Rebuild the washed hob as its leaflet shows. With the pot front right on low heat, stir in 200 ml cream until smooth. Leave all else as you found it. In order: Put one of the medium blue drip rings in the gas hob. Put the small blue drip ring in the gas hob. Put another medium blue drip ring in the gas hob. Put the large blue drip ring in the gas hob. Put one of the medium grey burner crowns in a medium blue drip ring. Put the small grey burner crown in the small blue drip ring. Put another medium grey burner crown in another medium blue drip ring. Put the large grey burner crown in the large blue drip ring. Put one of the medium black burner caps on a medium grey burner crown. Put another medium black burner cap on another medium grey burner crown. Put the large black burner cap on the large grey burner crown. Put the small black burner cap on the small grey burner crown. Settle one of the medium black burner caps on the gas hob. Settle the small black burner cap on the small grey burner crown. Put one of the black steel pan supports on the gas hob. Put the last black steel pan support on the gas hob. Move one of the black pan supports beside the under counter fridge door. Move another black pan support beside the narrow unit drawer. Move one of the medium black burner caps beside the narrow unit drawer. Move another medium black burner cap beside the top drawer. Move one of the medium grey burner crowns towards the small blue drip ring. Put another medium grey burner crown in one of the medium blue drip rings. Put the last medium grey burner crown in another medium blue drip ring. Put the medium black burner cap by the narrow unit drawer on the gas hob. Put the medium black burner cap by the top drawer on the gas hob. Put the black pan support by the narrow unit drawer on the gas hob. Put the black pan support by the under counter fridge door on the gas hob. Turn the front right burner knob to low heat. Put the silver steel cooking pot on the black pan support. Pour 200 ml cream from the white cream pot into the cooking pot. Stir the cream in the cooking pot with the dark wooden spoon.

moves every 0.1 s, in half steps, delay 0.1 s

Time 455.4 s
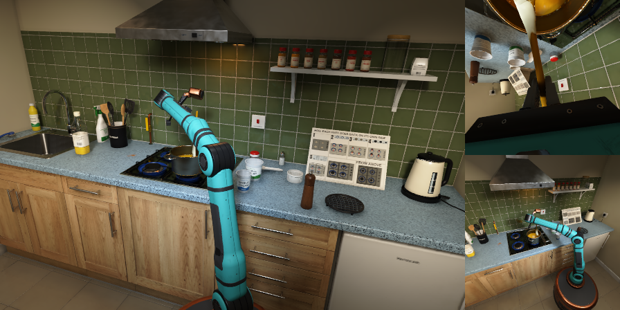C521 R459610639569565531454507589013

R439504546515504520500
R479496573525504508500
R532488578527504490500
R573482564522502477500
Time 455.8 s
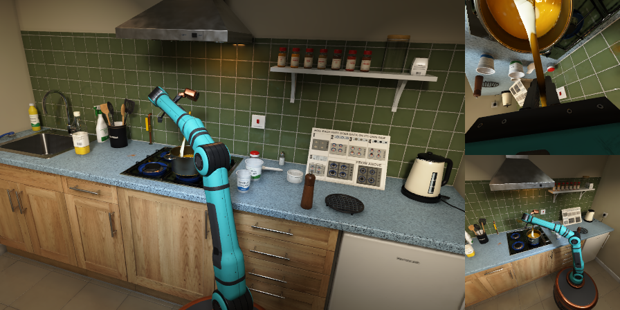C521 R448611644562572532456497590013

R595482526512500470500
R594484487498498468500
R564490444485496480500
R522496419475496492500
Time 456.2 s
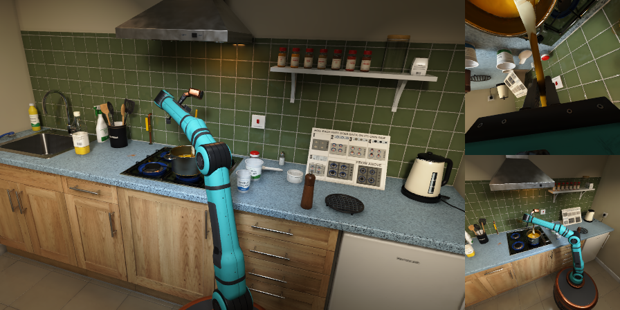C521 R460610651571560537456496590013

R470506416473498510500
R427510430478500523500
R405512468488504530500
R405510501500504531500
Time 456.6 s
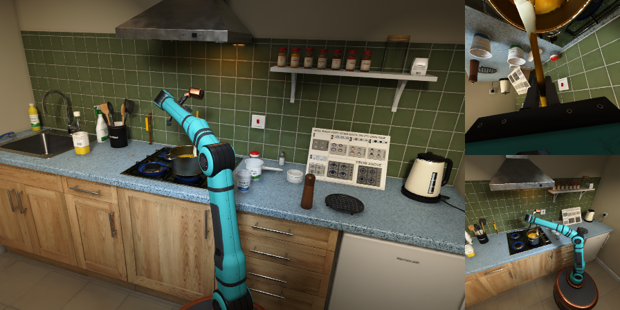C521 R460610639570565531454507589013

R432508516504504524500
R462502511
hold
hold
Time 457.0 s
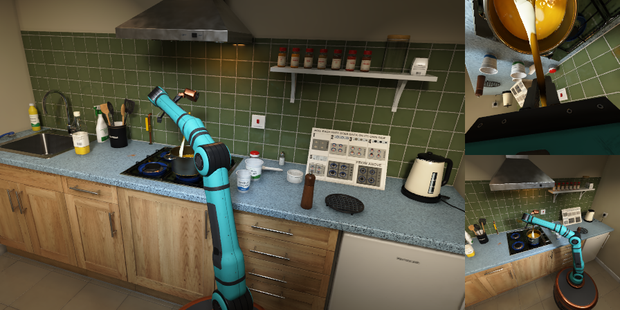C521 R447612640561574529456501590013

hold
hold
hold
hold
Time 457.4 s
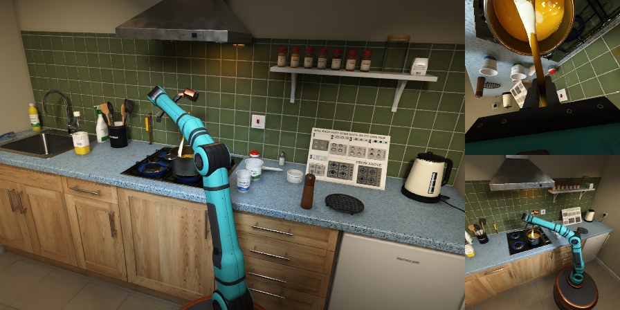C521 R447612640560574530456500590013

hold
R507494531511502499500
R518490560522504495500
R549486576527504484500
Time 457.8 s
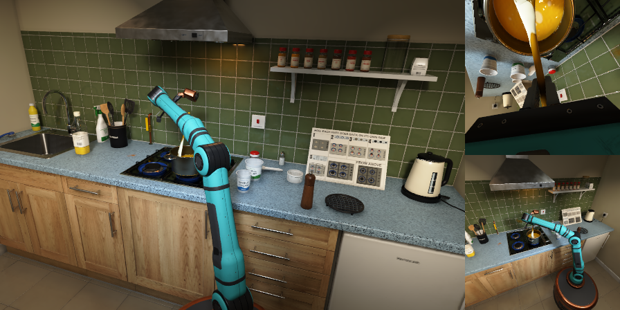C521 R447612640560574530456499590013

R577484565523502475500
R596482526512500468500
R594484487498498468500
R564490444485496478500
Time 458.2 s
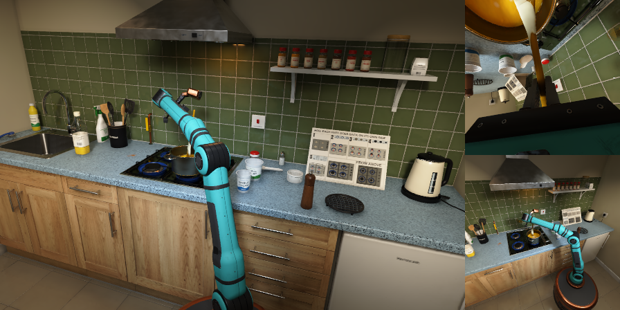C521 R456610652568563537457493590013

R523496417475496492500
R468506414473498510500
R427510428478500523500
R405514468488502530500
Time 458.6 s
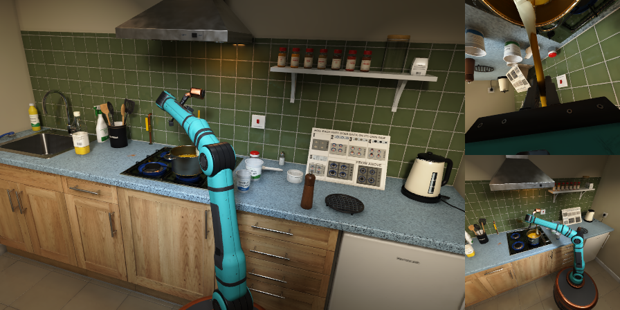C521 R463609641572561533455506589013

R405510507502504532500
R438504548515506522500
R479496575525506508500
R532488578527504490500
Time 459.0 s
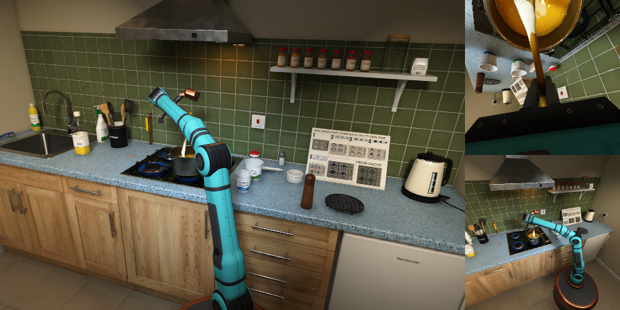C521 R449611640562572530456501590013

R573482564524500477500
R595482526512498470500
R594484487498498468500
R563490446483498477500
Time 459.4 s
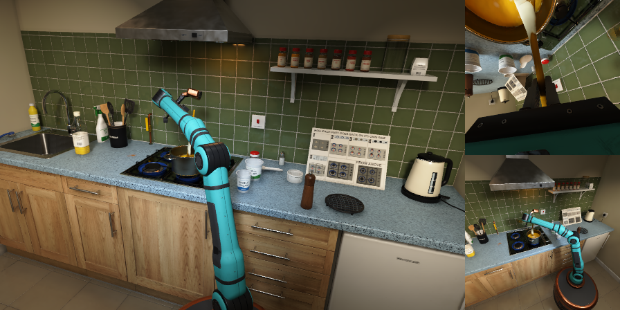C521 R456610651568563538457493590013

R522496419475498492500
R470504416473498510500
R431510431480500524500
R414510472491502529500
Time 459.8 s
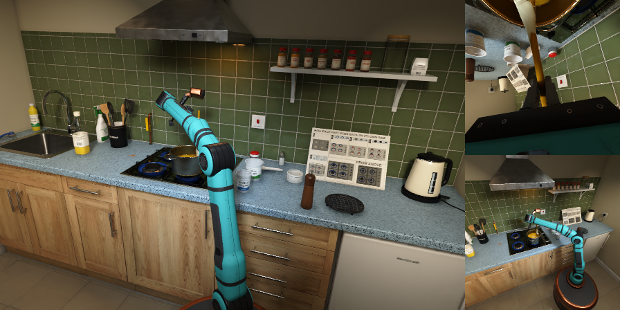C521 R463609642572561532455506589013

R419508511504504526500
R456500543513504516500
R496494557520502503500
R531488549518502492500
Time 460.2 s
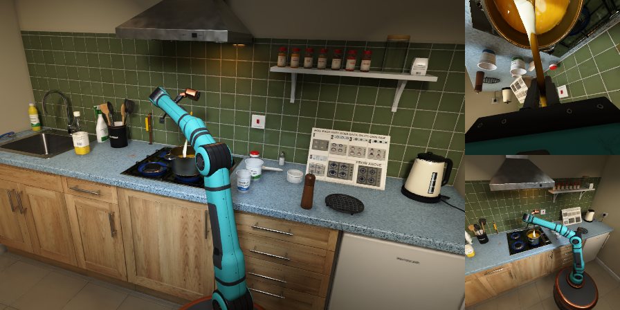C521 R450611641564571530456501590013

R549486535514500485500
R558488515507500481500
R559490496501498480500
R547494469492498483500
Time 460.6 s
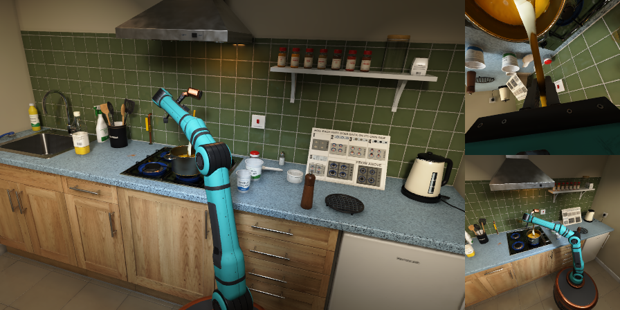C521 R456610648568565535456497590013

R524498444484498492500
R484502432478498505500
R444508436479500517500
R415510468489502526500
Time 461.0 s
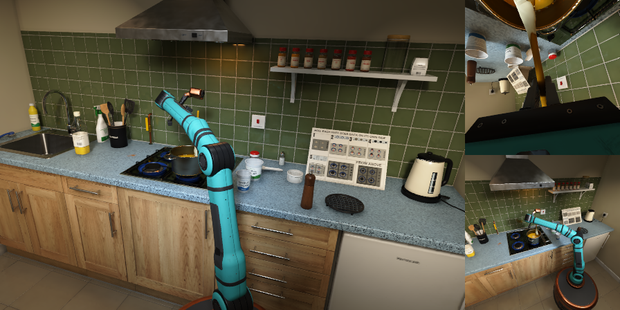C521 R461610641571563532455505589013

R410510506503504530500
R438504548515504520500
R479496573525504508500
R532488578527502490500
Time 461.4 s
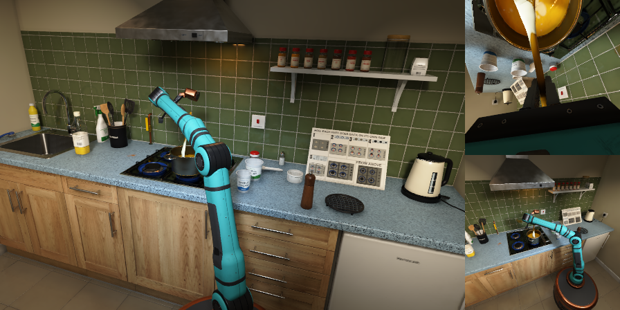C521 R449611640562572530456501590013

R573482564524502477500
R595482526512500470500
R594484487498498468500
R564490444485496480500
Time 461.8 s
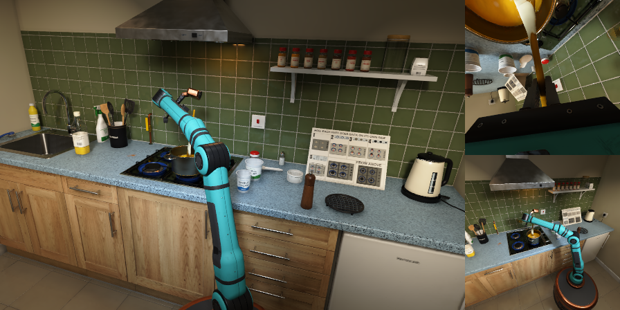C521 R456610651568563537457493590013

R522496419475496492500
R468506414473498510500
R427512428478500523500
R405514466488504530500
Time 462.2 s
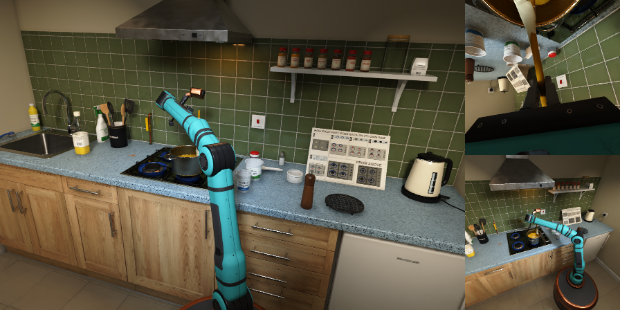C521 R463609642572561533454506589013

R405510501500504531500
R432506516504504524500
R462502513
hold
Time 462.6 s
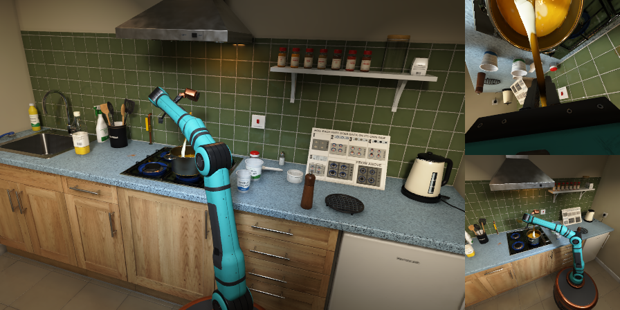C521 R448612639562573529455502589013

hold
hold
hold
R507494531511502499500
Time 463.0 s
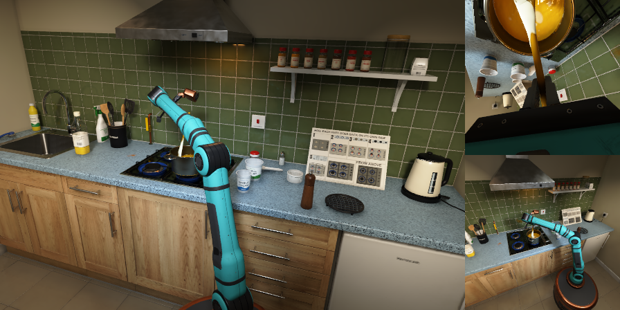C521 R447612640560574530456500590013

R518490560522504495500
R547486576527504484500
R577482565523502475500
R596482526512500468500
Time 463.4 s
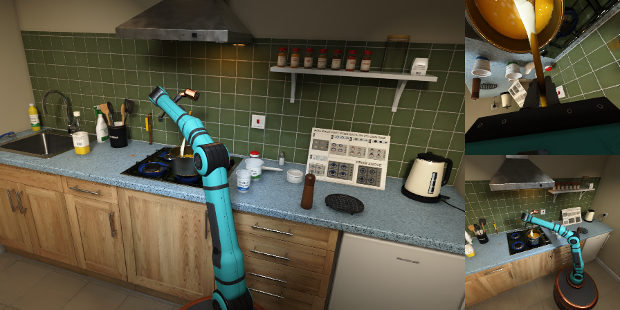C521 R449611647562570534457494590013

R594484487498498468500
R564490444485496478500
R523496417475496492500
R468506414473498510500
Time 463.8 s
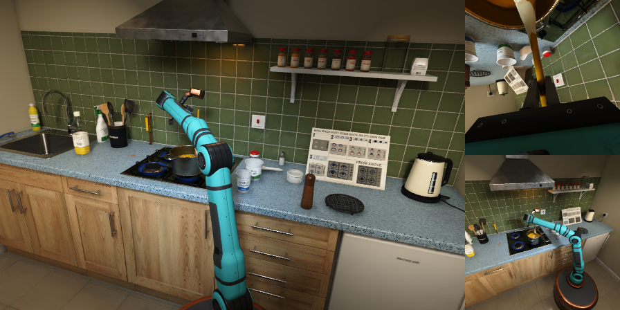C521 R463609649573559536456499590013

R427510428478500523500
R405514468488502532500
R405510507502504532500
R438504548515506522500
